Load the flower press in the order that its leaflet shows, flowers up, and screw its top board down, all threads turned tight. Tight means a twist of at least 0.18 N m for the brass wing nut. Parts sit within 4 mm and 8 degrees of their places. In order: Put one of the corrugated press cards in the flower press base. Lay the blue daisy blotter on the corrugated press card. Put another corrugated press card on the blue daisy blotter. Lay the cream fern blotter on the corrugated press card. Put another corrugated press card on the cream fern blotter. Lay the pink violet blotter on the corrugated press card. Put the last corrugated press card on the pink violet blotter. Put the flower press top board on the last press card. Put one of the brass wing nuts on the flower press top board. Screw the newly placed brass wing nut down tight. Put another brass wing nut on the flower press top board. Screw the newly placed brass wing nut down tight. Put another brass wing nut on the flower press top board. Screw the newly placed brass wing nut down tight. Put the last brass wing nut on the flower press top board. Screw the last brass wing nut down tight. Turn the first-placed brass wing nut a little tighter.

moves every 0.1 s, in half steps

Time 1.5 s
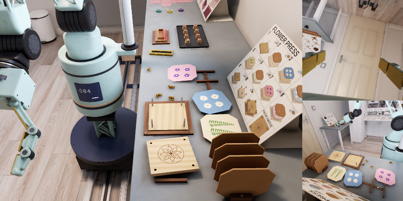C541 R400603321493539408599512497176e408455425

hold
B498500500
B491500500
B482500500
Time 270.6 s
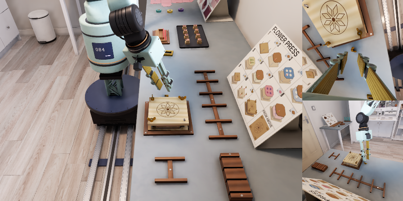C541 R505649452537591521418521554037e452480505

R484484499518528478500
R482486500518526478500
R482486500518526478500
R480490500518528478500
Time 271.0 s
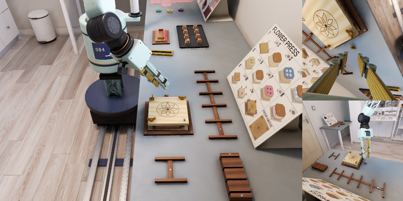C541 R501646452554581522434524572037e442481501

R478494500518528478500
R477500498518528478500
R478504500518526478500
R480506500518526478500
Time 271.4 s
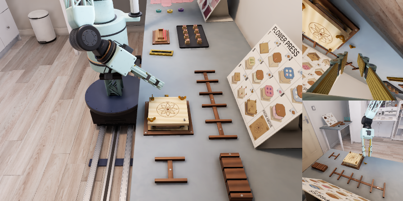C541 R496646452569569519455522586037e431485496

R484512499518528478500
R487518498518528480500
R494520499516526480500
R498520500516526478500
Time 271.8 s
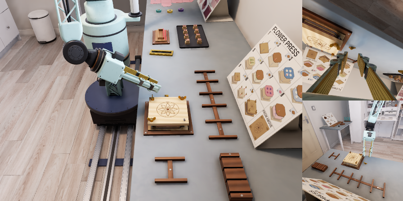C541 R494649452582556512476515596037e423492489

R504520499516528478500
R508520498516528478500
R512520498516526480500
R510518500513520483500
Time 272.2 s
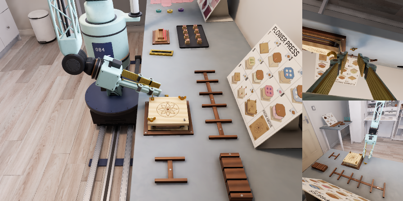C541 R496654451590543501497505600037e419502481

R508512500509514486500
R504508499506508491500
R502506500505504495500
R502502500
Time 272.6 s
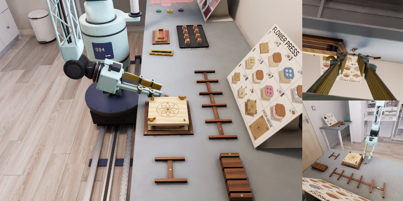C541 R497655451593538497503500600037e418507477

hold
hold
hold
R512502500500500500481
R526504499
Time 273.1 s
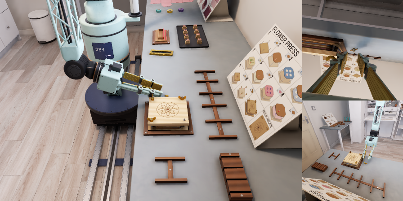C541 R498655451593538497503500600038e419508477

R531508500500498500500
R522508500
R512510500
R504512499
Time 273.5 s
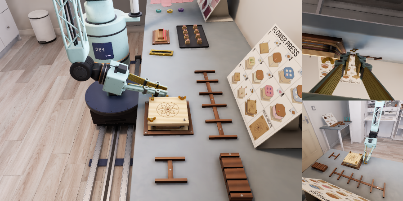C541 R503657451593538498502500600018e423509476

R500512500
R498508500
R496506501
R496506501
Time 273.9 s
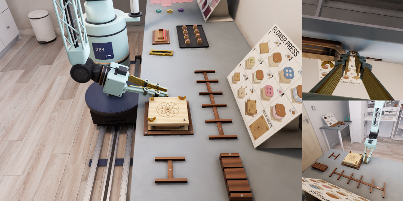C541 R503659451593538498502500600019e423511475

R496504501
hold
R496494499
R492488500500500500519
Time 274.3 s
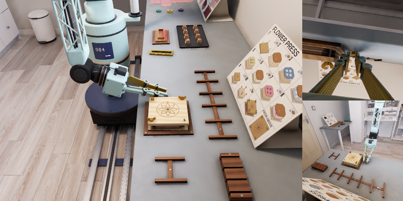C541 R502659451593538498502500600018e422511475

R480482500
R474480501
R478484500
R490492500
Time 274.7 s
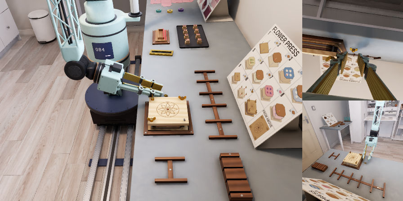C541 R497655451593538498502500600038e418508477

hold
hold
hold
R510510500500498500500
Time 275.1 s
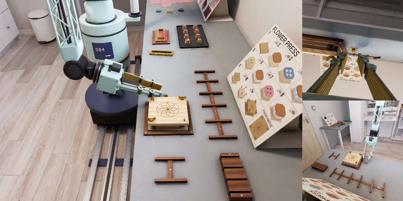C541 R497655451593538498502500600038e418508477

R520520500
R525524501
R521518502
R515514501
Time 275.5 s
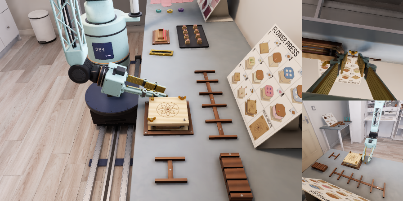C541 R501659451593537499501500600038e422512475

R508508500
R504504499
hold
hold
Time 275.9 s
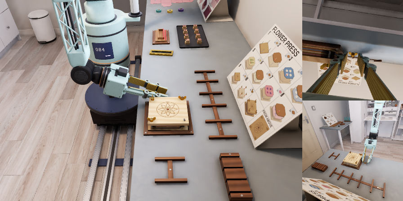C541 R503661451593537499501500600037e423513474

R500500500500500500487
hold
hold
hold
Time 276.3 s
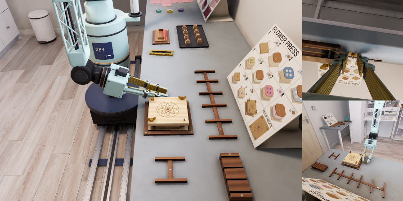C541 R503661451593538499501500600031e423513474

hold
R500500500500500500493
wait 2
R502486500496498503500
R502476502491494508500
R502476502485490515500
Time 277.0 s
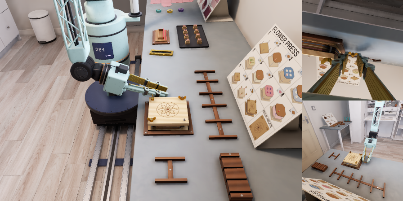C541 R503657451591541500498505600031e424509476

R504484501481486518500
R507488503478482521500
R507492503476482523500
R505496503474482524500
